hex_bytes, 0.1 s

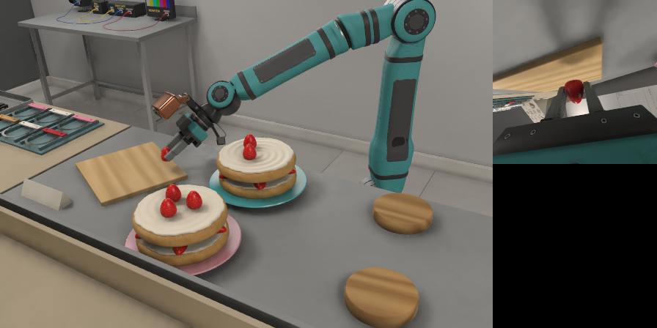R -256 633 1254, -75 59 -29, 36 0 -93, 33. Camera 699, -2 48 88, 100 5 0

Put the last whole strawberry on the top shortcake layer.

7BE84F767800800800B7C
